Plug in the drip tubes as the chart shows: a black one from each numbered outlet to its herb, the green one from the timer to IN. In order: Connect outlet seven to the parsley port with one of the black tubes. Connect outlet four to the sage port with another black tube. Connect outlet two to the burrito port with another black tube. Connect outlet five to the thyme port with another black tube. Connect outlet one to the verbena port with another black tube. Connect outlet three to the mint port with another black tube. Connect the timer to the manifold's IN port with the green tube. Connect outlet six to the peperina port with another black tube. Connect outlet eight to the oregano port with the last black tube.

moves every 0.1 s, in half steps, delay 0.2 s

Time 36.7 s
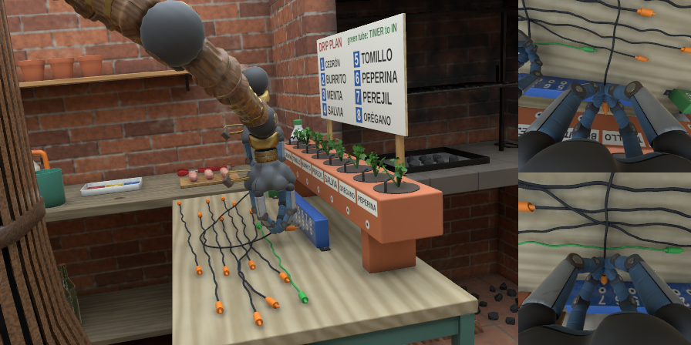C511 R508596546505600501553496585001t500490676i509501675m500511676r489498676e469477459 L504571596505600502410504544002t500510677i509500677m500488678r489501677e433473669

Lt500498502
Lt500495500i495501500
Lt500493499i492501501
Lt500492499i491501500
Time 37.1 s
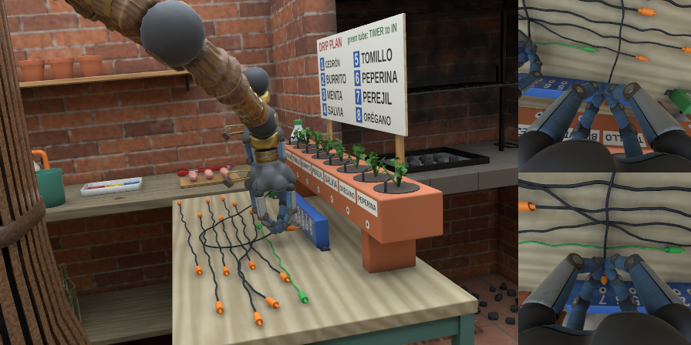C511 R508596546505600501553496585001t500490676i509501675m500511676r489498676e469477459 L505571595505600502410504544005t500511680i512499680m500486679r485500679e434473669

Lt500491498i489501497m500503498r502500499
Lt500493495i490502492m500507497r506500497
Lm501508497r507500498
Li492502493
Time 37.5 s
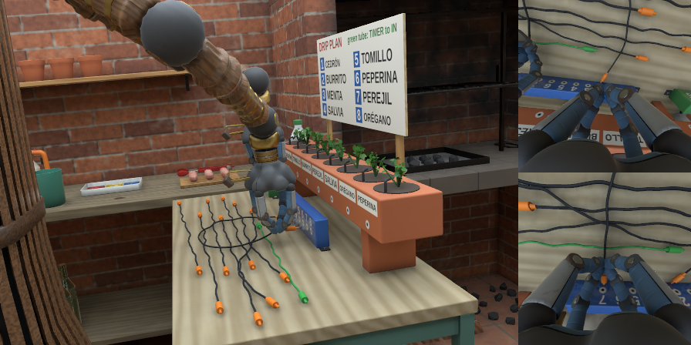C511 R508596546505600501553496585001t500490676i509501675m500511676r489498676e469476459 L505571595505600502410504544003t500508682i510497683m499486679r485499679e434473669

Lt500495496
hold
R498498498500500498500 Lm501505497
R496500499501502494500 Li492501495
